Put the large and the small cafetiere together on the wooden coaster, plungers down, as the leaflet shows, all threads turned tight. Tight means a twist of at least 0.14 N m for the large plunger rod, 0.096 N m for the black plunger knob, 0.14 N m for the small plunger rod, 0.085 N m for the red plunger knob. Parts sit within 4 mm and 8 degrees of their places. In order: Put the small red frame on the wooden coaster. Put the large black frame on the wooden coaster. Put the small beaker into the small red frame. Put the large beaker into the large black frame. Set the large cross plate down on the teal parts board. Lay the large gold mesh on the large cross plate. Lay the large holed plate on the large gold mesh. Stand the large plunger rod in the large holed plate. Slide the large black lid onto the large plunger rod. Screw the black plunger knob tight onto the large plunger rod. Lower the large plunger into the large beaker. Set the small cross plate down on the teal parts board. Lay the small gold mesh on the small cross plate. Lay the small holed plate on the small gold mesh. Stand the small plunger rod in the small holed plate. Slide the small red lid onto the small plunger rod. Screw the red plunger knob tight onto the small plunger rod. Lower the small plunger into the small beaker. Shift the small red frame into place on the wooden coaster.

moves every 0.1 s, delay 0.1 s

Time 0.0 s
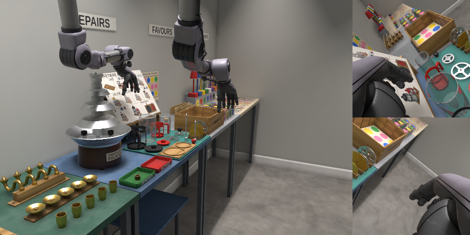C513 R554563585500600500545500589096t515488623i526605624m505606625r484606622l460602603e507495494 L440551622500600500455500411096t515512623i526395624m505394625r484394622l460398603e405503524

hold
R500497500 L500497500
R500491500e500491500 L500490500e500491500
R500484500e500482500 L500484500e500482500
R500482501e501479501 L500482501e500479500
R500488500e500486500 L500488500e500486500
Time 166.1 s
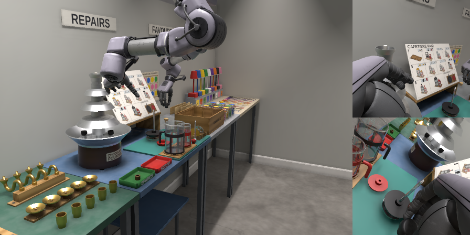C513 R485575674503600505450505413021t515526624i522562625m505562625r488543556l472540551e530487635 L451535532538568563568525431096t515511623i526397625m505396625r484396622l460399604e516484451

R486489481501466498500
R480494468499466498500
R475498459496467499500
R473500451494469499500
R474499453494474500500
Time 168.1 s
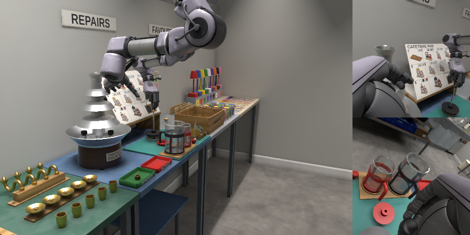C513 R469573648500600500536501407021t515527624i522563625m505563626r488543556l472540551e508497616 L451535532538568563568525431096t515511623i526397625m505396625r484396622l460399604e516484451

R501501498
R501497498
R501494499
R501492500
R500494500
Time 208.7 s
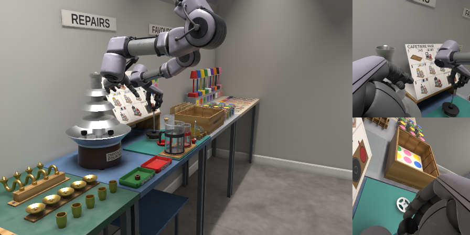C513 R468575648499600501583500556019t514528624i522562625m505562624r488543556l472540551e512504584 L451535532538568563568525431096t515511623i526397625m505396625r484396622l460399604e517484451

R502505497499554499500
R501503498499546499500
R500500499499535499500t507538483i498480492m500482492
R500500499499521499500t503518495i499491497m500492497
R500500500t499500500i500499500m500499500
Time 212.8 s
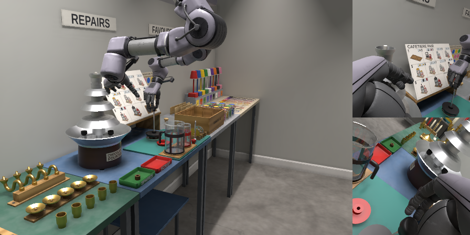C513 R469575648500600501466500406037t515521624i523573625m505573625r489540566l473538559e526496620 L451535532538568563568525431096t515511623i526397625m505396625r484396622l460399604e517484451

R499499499500445499500
R499499500500445499500
R499499500500453499500
R499499499500474498500
hold
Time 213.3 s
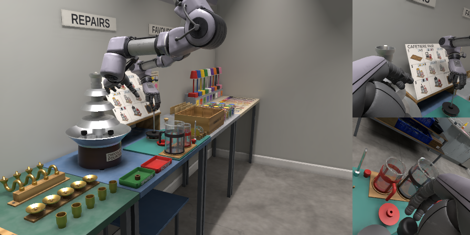C513 R468575648499600500558500418037t515521624i523573625m505573625r489540566l473538559e502497613 L451535532538568563568525431096t515511623i526397625m505396625r484396622l460399604e517484451

R501500500500499499500
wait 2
Rt500502500i500498500m500498500
Rt500504500i500496500m500496500
hold
Rt500504500i500496500m500496500
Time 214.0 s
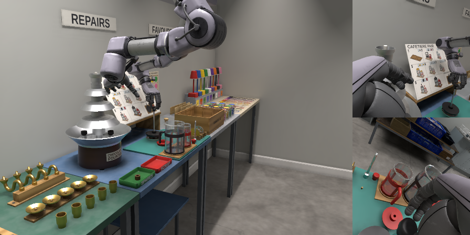C513 R468575648500600500563499423034t515522624i523571625m505571625r489540566l473538559e500497612 L451535532538568563568525431096t515511623i526397625m505396625r484396622l460399604e516484451

Rt500503500i500496500m500496500
Rt500503500i500496500m500496500
Rt500503500i500496500m500496500
Rt500501500i500496500m500496500
Rt500499500i500501500m500496500
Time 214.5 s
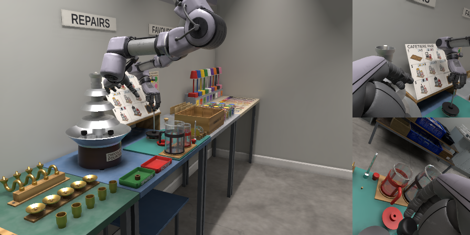C513 R468575648500600500563499423024t515526624i522566625m505565625r489540566l473538559e500497612 L451535532538568563568525431096t515511623i526397625m505396625r484396622l460399604e516484451

Rt500504500i500498500m500499500
Rt502522494i499491497m500493497r500500498l500500498
Rt503534488i499484495m500487494r500500497
R500501500500504500500t503531488l500500497
R501504499500514500500t503531488i499483494m500484493r500500497
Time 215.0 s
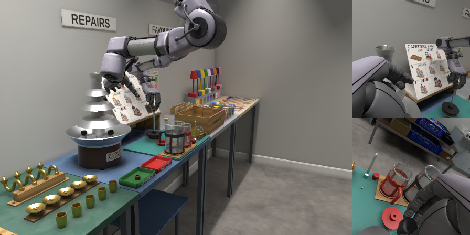C513 R468575648500600500563499423020t515529624i522564625m505564625r489540565l473538558e500497612 L451535532538568563568525431096t515511623i526397625m505396625r484396622l460399604e516484451

R502505499500528500500t505534485i498480493m500482492r500500497l500500498
R502505498500541500500t505538482i498478492m500480491l500500498
R502505497500550500500t506541479i498477491m500479489r500500497l500500498
R502505497500555500500l500500498
R502505497500555501500r500501497l500501498
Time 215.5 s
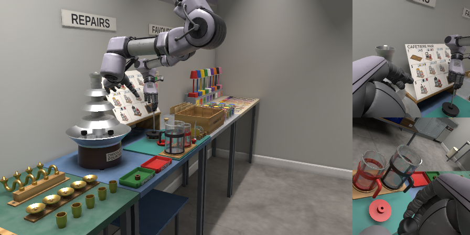C513 R468575648501600500511500401019t514530624i522563625m505563625r489540560l473538555e512497618 L451535533538568563568525431096t515511623i526397625m505396625r484396622l460399604e516484450

R502505498500555501500m500479490l500501498
R502505498500555501500
R501505497500554501500t507541479r500501498l500501498
R501505497500554501500
R502506498500554500500
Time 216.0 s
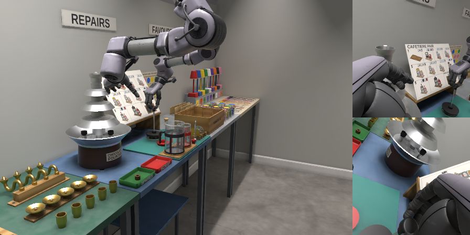C513 R468575648501600501421501439018t514530624i522563625m505563625r488541557l473539552e542495617 L451535532538568563568525431096t515511623i526397625m505396625r484396622l460399604e516484450

R502506498500554500500
R502505497500553501500
R502505497501551501500
R501505498501548500500
R500505498501549499500
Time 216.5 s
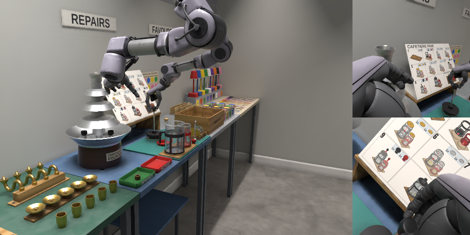C513 R468575648500600499405500530018t515530624i522563625m505563625r488542556l472539551e552497597 L451535532538568563568525431096t515511623i526397625m505396625r484396622l460399604e516484451

R501505498501548499500
R501505498501549499500
R501505498500551499500
R501505498500553499500
R501505498501554499500
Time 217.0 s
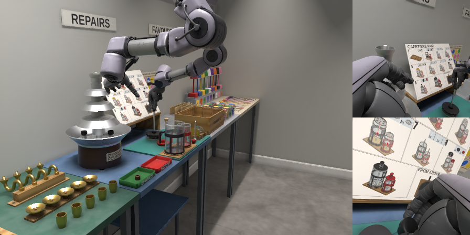C513 R468575648500600499465501594018t515530624i522563625m505563625r488542556l472539551e540503580 L451535532538568563568525431096t515511623i526397625m505396625r484396622l460399604e517484451

R501505498501555499500
R501505498500555499500
R501505498499555499500
R501505498499555499500
R502505498499554499500
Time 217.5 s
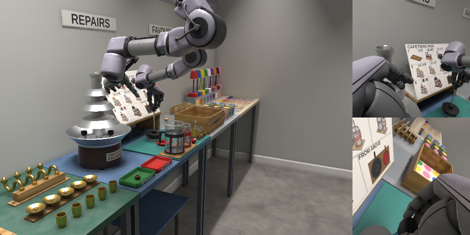C513 R468575648499600500561500579018t515530624i522563625m505563625r488542556l472539551e517505581 L451535532538568563568525431096t515511623i526397625m505396625r484396622l460399604e517484451

R502505498499553499500
R502505498499554499500
R501503498499548499500
R500501499499536499500t507540480i498478491m500480490r500501500l500501500
R500500499499523499500t503520493i499489496m500490496
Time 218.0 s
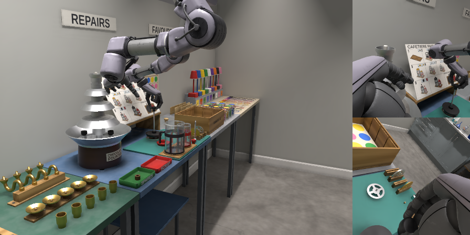C513 R468575648500600501600501495018t515530624i522563625m505563625r488542556l472539551e500501597 L451535533538568563568525431096t515511623i526397625m505396625r484396622l460399604e516484451

Rt499500500i500499500m500499500r500499500l500499500
R500500499499502500500t500499500i500501500m500501500r500499500l500499500
hold
Rt500501500i500501500m500501500
Rt500500499i500501500m500501500
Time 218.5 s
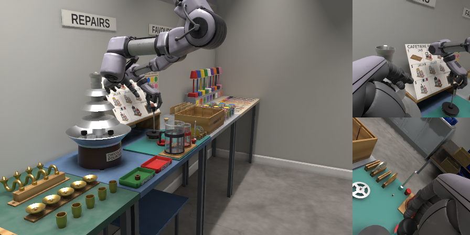C513 R468575648500600500597500475023t515527624i522565625m505565625r488542556l472539551e497499602 L451535532538568563568525431096t515511623i526397625m505396625r484396622l460399604e516484451

Rt500496500i501505500m500505500r500500501l500500501
Rt500492500i501510500m500510500r500499505l500499504
Rt500493500i501508500
Rt500497500i500503500m500504500r500499506l500499505
Rr500499505l500499505
Rm500498500r500500505
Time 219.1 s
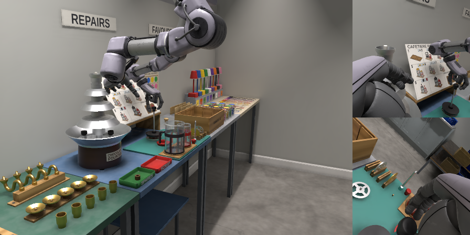C513 R468575648500600500597500475040t515520624i523574626m505575625r489540561l473538555e497499602 L451535532538568563568525431096t515511623i526397625m505396625r484396622l460399604e516484451

R500501500500486500500m500499500r500500503
R500501500500465500500l500500501
R500501498500450500500
R500500499500446500500
R500500500500445500500
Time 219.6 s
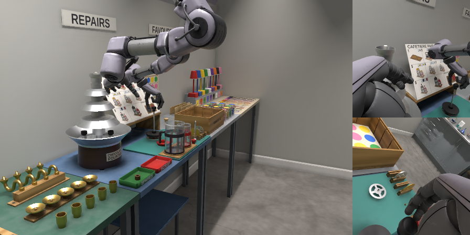C513 R468575648500600500598500518038t515520624i523573625m505573625r489540566l473537559e502502594 L451535532538568563568525431096t515511623i526397625m505396625r484396622l460399604e516484451

R500501499500446501500
R500501499500445501500
R500500499501446501500
R500499499501444501500
R500500499500445501500
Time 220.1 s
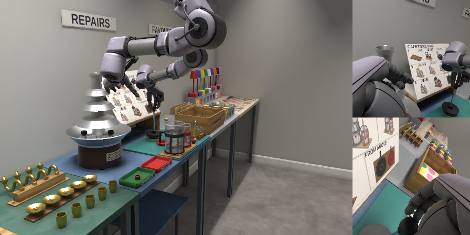C513 R468575648500600499537501593038t515520624i523573625m505573625r489540566l473537559e523505579 L451535532538568563568525431096t515511623i526397625m505396625r484396622l460399604e516484451

R500500500500446501500
R500500500500446501500
R501499499500447501500
R500499500500448501500
R500499500500451501500
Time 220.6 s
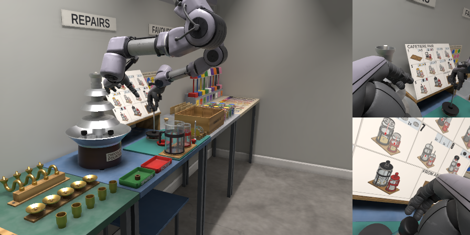C513 R468576647502600499441501581038t515520624i523573625m505573625r489540566l473537559e545502583 L451535532538568563568525431096t515511623i526397625m505396625r484396622l460399604e516484450

R500499500499451502500
R500499500499450501500
R500499501499447501500
R499498501499447501500
R500498501499445501500
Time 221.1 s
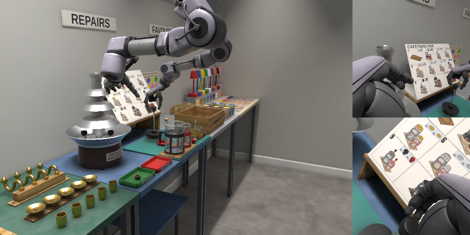C513 R468576647501600501400501501038t515520624i523573625m505573625r489540566l473537559e552496604 L451535532538568563568525431096t515511623i526397625m505396625r484396622l460399604e516484450

R500499500498446500500
R499499500498445500500
R499499500498446500500
R500499500499446500500
R499499500499445500500
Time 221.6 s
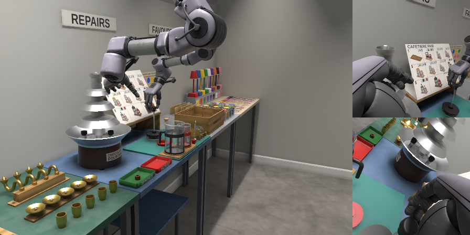C513 R469576648500600501446501416038t515520624i523573625m505573625r489540566l473537559e533496620 L451535532538568563568525431096t515511623i526397625m505396625r484396622l460399604e517484451

R499499500499446499500
R499499500500446499500
R499499500500445499500
R499499499500452498500
R499499499500472498500
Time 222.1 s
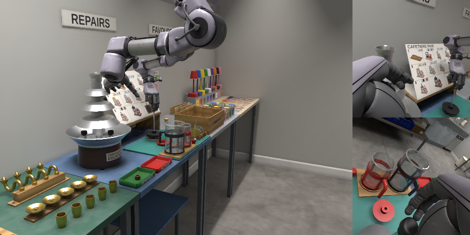C513 R469576648499600500542501409038t515520624i523573625m505573625r489540566l473537559e505497616 L451535532538568563568525431096t515511623i526397625m505396625r484396622l460399604e517484451

R500500500500491499500
hold
hold
Rt500502500i500497500m500498500
Rt500505500i499495500m500495500
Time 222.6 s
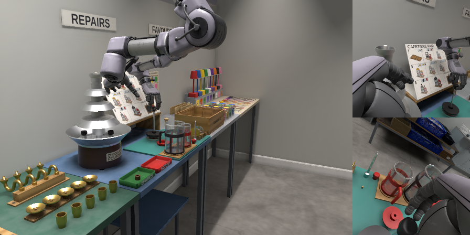C513 R468575648500600500564500423038t515520624i523573625m505573625r489540566l473537559e500497613 L451535532538568563568525431096t515511623i526397625m505396625r484396622l460399604e516484451

Ri499495500
Rt500504500i499494500m500495500
Rt500504500i499494500m500495500
Rt500504500i499494500m500495500
Rt500501500i500499500m500495500
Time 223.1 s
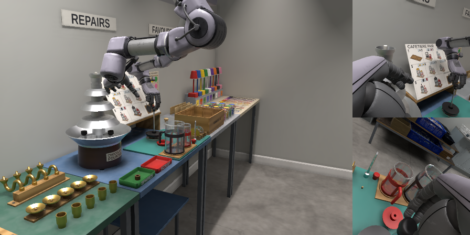C513 R468575648500600500563500423025t515526624i522566626m505566625r489540566l473537559e500497612 L451535532538568563568525431096t515511623i526397625m505396625r484396622l460399604e516484451

Rt500499500m500495500
Rt501511497i499492498m500496498
Rt503529490i499484495m500489495r500500497l500500498
Rt504534487i499483494m500487493
Ri499483494r500500497l500500497
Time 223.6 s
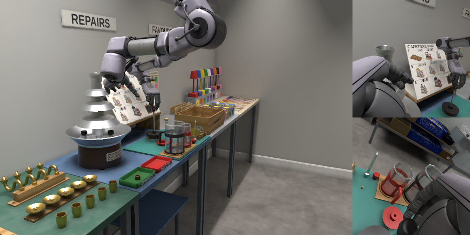C513 R468575648500600500563500423020t514527624i522563626m505562625r489540564l473537558e500497612 L451535532538568563568525431096t515511623i526397625m505396625r484396622l460399604e516484451

R500500499500503500500t504531488r500500497
R501503499500513500500l500500498
R501505499500525500500r500500497l500500498
R502505498500538500500t505534486i498481493m500485493r500501497l500500498
R502505497500547500500t506538483i498479491m500483492l500501498
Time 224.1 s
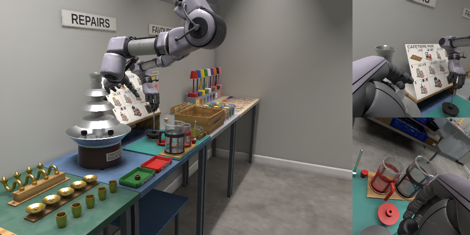C513 R468576648500600500542500409019t514528624i522563626m505563625r489540560l473537555e503496615 L451535532538568563568525431096t515511623i526397625m505396625r484396622l460399604e516484451

R502504498500551500500t506541480i498477490m500481491r500501497l500501498
R501504498500552501500i498476490r500501498l500501498
R502505498500552501500t507542479i498477490r500501498l500501498
R502505498499552501500r500501499
R501505498500552501500
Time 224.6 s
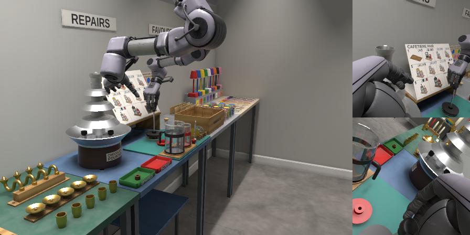C513 R468576648501600501451501413019t513528624i522562625m505563625r488542556l473539552e528496620 L451535532538568563568525431096t515511623i526397625m505396625r484396622l460399604e516484450

R502505498500552500500
R502505498500551500500m500480490l500501499
R502505498500552501500
R502505497500553501500
R502505498501552500500
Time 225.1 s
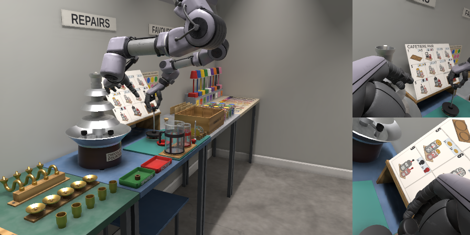C513 R468576647501600499401501489019t513529624i522562625m505563624r488542556l472540551e550495610 L451535532538568563568525431096t515511623i526397625m505396625r484396622l460399604e516484451

R501505498501550500500
R501505497501548500500
R501505498501548500500
R501505498501547499500
R501505498500549499500
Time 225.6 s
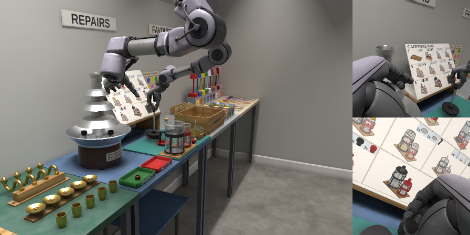C513 R468576648500600499430500572019t513529624i522562625m505563624r488542556l472540551e548500587 L451535532538568563568525431096t515511623i526397625m505396625r484396622l460399604e516484451

R501505498500550499500
R501505498501552499500
R501505498501552499500t509542479r500501500
R501505498500552499500
R501505498500552499500
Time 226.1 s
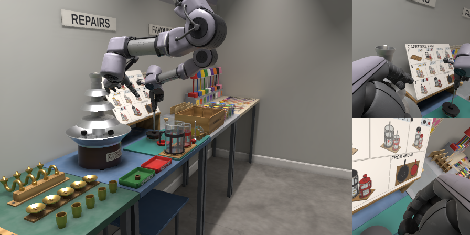C513 R468576648499600500516500599019t513528624i522562625m505563624r488543556l472540551e531504578 L451535532538568563568525431096t515511623i526397625m505396625r484396622l460399604e517484451

R502505498500552499500
R502505498499552499500
R502505498499552499500
R501504498499551498500
R501502498499544498500
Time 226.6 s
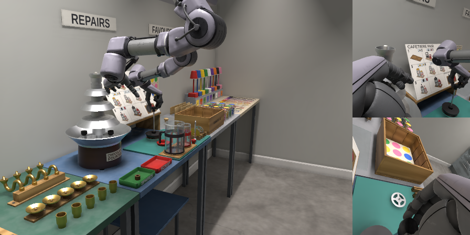C513 R468576648499600501590501543019t514528624i522562625m505562624r488543556l472540551e509504586 L451535532538568563568525431096t515511623i526397625m505396625r484396622l460399604e516484451

R500500499499532499500t507537484i498480492m500483492
R500500499499519499500t503516495i499491497m500493497
R501500500500507499500t499500500i500501500m500501500
Rt499499500
hold
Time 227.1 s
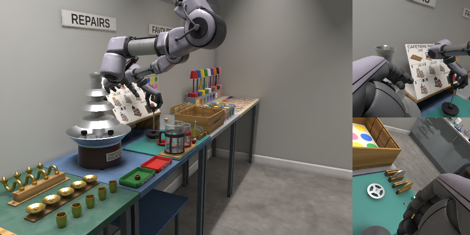C513 R468575648500600500600500504022t514527624i522564626m505564625r488543556l472540551e500501596 L451535532538568563568525431096t515511623i526397625m505396625r484396622l460399604e516484451

Rt500500499i500500499m500501500
Rt500499500i500502500m500502500
Rt500495500i501506500m500506500r500499502l500499502
Rt501493500i501509500m500509500r500498505l500499504
Rt501495500i501507500m500507500r500497507l500499504
Rt501499500m500503500r500498507l500499505
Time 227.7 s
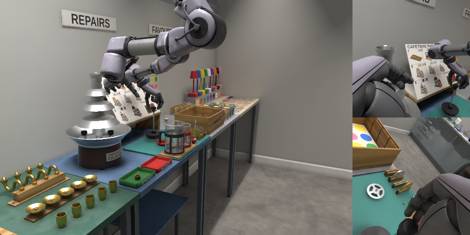C513 R468576648500600500600500504036t514520624i523571625m505571625r488542559l473539553e500501596 L451535532538568563568525431096t515511623i526397625m505396625r484396622l460399604e516484451

Rl500499504
R500500500500499500500r500500503l500499504
R499500500499482500500
R499501500499460500500
R501501499500448500500
